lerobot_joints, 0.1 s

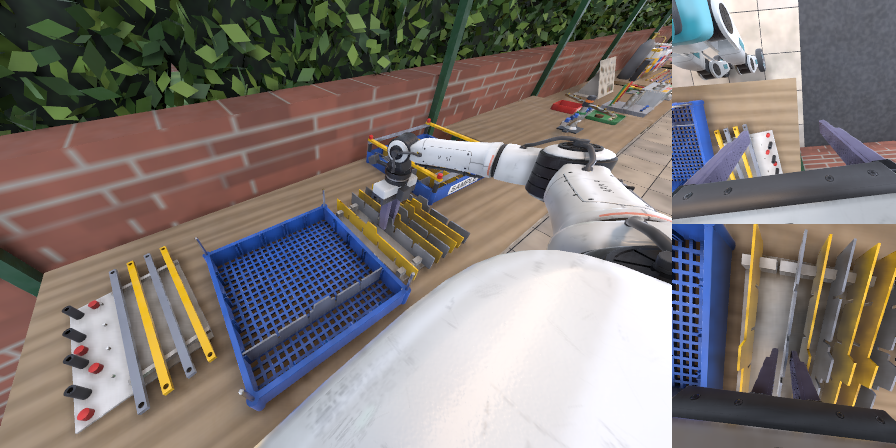R joints 64 73 -75 82 -96 79 12, 445 -510 50, 1 0 -100, -6 -100 0, 22. L joints 122 78 -97 116 107 -109 41, 351 370 298, 0 0 -100, 0 100 0, 128. Torso joints 387. Base. Head -38 44. Camera 134 -51 559, 56 -45 -70, -62 -78 0
{"right_j1.pos": 63.5, "right_j2.pos": 73.1, "right_j3.pos": -74.6, "right_j4.pos": 81.9, "right_j5.pos": -96.4, "right_j6.pos": 78.7, "right_j7.pos": 12.0, "right_grip.pos": 17, "left_j1.pos": 121.8, "left_j2.pos": 77.6, "left_j3.pos": -96.6, "left_j4.pos": 115.8, "left_j5.pos": 107.3, "left_j6.pos": -108.8, "left_j7.pos": 40.8, "left_grip.pos": 100, "t1.pos": 386.7, "forward.pos": 0.0, "left.pos": 0.0, "turn_left.pos": 0.0, "pan.pos": -38.5, "tilt.pos": 44.3}

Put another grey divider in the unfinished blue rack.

{"right_j1.pos": 63.5, "right_j2.pos": 73.2, "right_j3.pos": -74.6, "right_j4.pos": 81.9, "right_j5.pos": -96.3, "right_j6.pos": 78.6, "right_j7.pos": 11.9, "right_grip.pos": 0, "left_j1.pos": 121.8, "left_j2.pos": 77.6, "left_j3.pos": -96.6, "left_j4.pos": 115.8, "left_j5.pos": 107.3, "left_j6.pos": -108.8, "left_j7.pos": 40.8, "left_grip.pos": 100, "t1.pos": 386.7, "forward.pos": -0.1, "left.pos": 0.0, "turn_left.pos": 0.0, "pan.pos": -38.5, "tilt.pos": 44.3}
